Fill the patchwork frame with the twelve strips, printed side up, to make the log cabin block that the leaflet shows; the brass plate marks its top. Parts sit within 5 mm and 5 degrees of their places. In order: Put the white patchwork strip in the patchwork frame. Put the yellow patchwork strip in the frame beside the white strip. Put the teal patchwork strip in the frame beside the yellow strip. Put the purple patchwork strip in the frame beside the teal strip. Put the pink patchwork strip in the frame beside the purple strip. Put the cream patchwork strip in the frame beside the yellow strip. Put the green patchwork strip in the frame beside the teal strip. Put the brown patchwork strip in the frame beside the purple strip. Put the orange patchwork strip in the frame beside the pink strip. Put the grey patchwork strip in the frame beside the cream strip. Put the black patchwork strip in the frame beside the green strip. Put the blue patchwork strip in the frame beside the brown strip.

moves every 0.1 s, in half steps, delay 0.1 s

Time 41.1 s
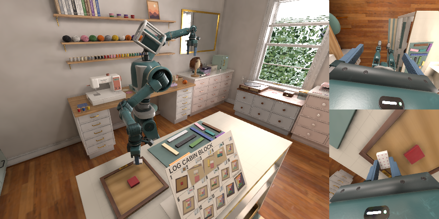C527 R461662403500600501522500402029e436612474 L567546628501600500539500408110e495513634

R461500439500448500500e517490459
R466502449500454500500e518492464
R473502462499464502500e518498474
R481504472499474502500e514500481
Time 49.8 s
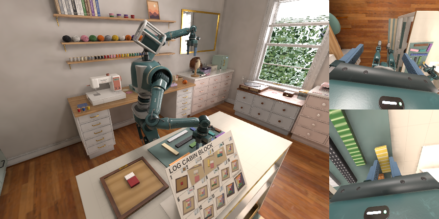C527 R559668437500600500568500427029e483618443 L567547628501600500539500408110e495513634

R471472484500512500500e476502506
R451476474502522501500
R428484462500532500500
R408490450500540500500
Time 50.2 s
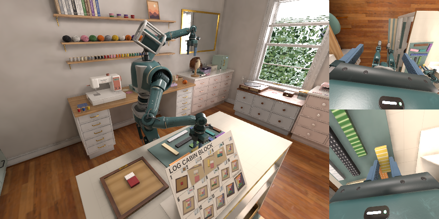C527 R551663433500600500560500420029e479618444 L567547628501600500539500408110e495513634

R394496442499546502500e422502535
R388498438499550502500e427502540
R382500437499554502500e431496541
R381502436499554502500e438492539
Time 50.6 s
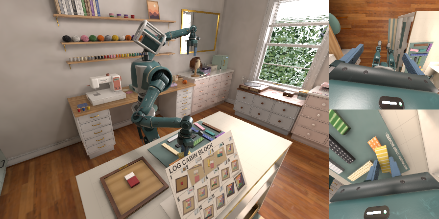C527 R525662418500600500523500403029e459618454 L567547628500600500539500408110e495513634

R382502437499552502500e447492535
R384500437499550502500e455490529
R384500437498552501500e462488525
R382500437498552501500e470488519
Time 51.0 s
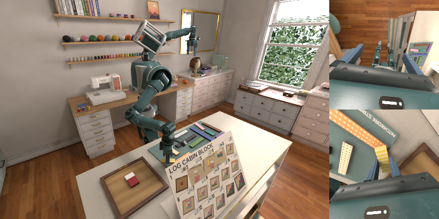C527 R503662407500600501490501401029e451617459 L567547628501600500539500408110e495513634

R382500437500552500500e478486511
R382500437500552500500e483484502
R382502437499552502500e489482493
R386500438498550501500e494478486
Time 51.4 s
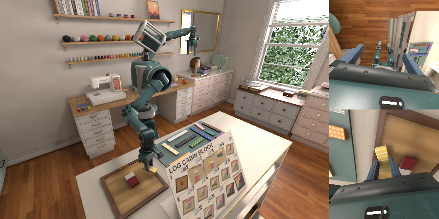C527 R475662391501600501448501414029e445613461 L567547628501600500539500408110e495514634

R399500444498546501500e501478480
R412502451499538502500e507478475
R434502461499530502500
R452502470499522502500
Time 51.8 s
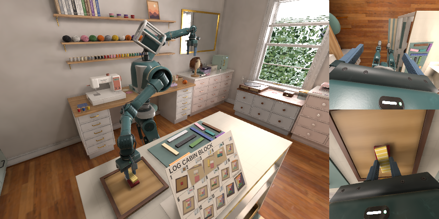C527 R456662381501600501425501433029e446608456 L567547628501600500539500408110e495513634

R470502481498514501500
R482504489498508501500
R491504495
R497504497
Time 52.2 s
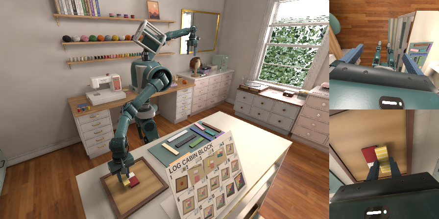C527 R451663378500600500421500439029e447606454 L567546628501600500539500408110e495513634

hold
R500502500
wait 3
R500508500
R500516500502500499500
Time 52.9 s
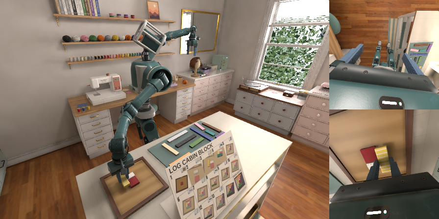C527 R451664378500600500421500439029e447606454 L567546628501600500539500408110e495513634

R500520500
R500518500
R500516500
R502514501
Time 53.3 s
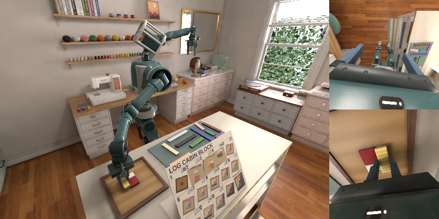C527 R450668378500600501421501439029e448607453 L567546628501600500539500408110e495513634

R504510501
R503508503
hold
R502502501
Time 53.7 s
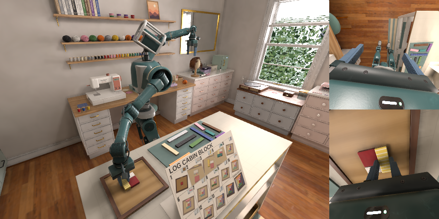C527 R451670378500600501421501439029e449608454 L567546628501600500539500408110e495513634

R502502501
R500506500
hold
R500502500500500500514
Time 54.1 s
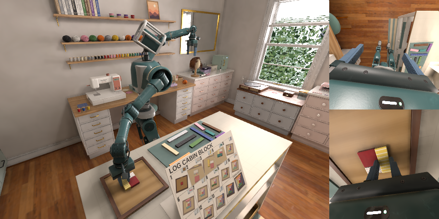C527 R451671379500600501421501439029e449608454 L567546628501600500539500408110e495513634

hold
hold
hold
hold
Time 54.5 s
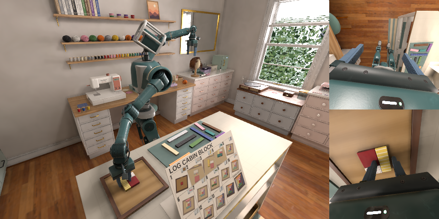C527 R451671379500600501421501439043e449608454 L567546628501600500539500408110e495513634

hold
R502490501
R505480504500500500503e496502507
R519474515
R537474531
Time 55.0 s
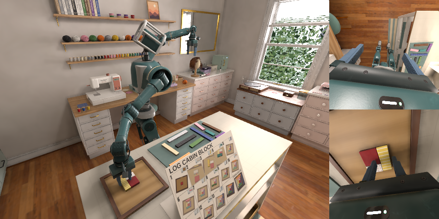C527 R453667380500600500421500439046e447609455 L567546628501600500539500408110e495513634

R560476547
R580480563e486532544
R594486573e496540545
R603492580e504540540
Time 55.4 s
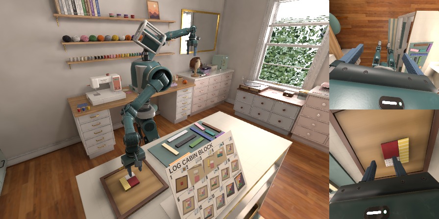C527 R466663390500600500421500439046e444613462 L567546628501600500539500408110e495513634

R606496583500498500500e509538536
R606500583e515538529
R606500583e521536520
R604500582e514518508
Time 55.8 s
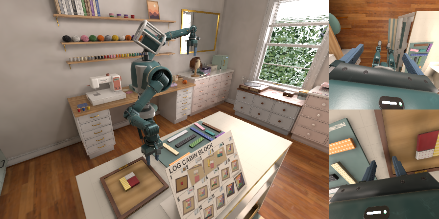C527 R491662410500600499421499438046e447623471 L567546628501600500539500408110e495514634

R604500582e510506494
R606502583502498499500e515502483
R606502583e521498470
R606500583e531498461
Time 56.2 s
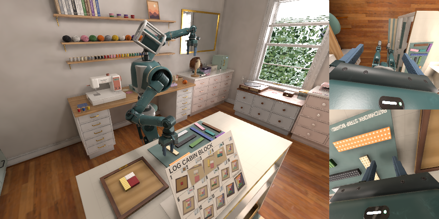C527 R513662428500600500422500438046e450623467 L567546628501600500539500408110e495513634

R606500583e542498451
R606500581501498498500e554492440
R606500581e569494438
R606500583e584482428
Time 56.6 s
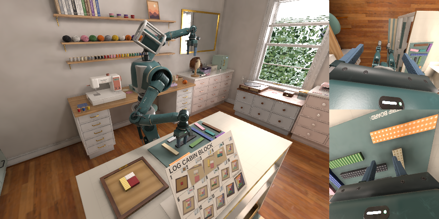C527 R535662445500600500422500437046e462622456 L567546628501600500539500408110e495514634

R606500583e599474425
R604500582e615476436
R606500583500498500500e630474448
R605500585e638478467
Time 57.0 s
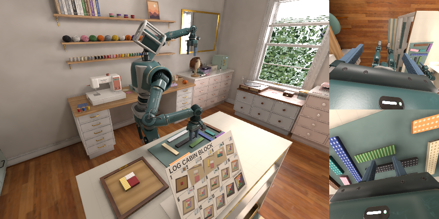C527 R557662463500600500423500437046e485617442 L567546628501600500539500408110e495514634

R605502585e639488490
R604500582e632498511
R596498574502498499500e617502526
R583498562e594508534
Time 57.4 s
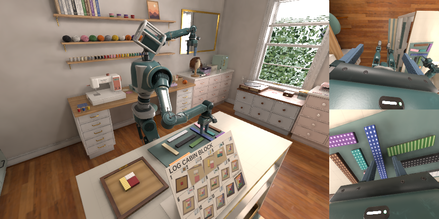C527 R576662478500600499423499436046e507616442 L567546628501600500539500408110e495513634

R563500548
R548500536
R531502523
R519500514
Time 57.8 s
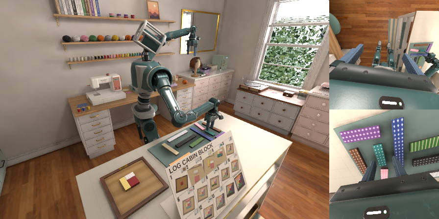C527 R589662488500600500423500436046e525618450 L567546628501600500539500408110e495514634

R509500506
hold
hold
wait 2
R499514502
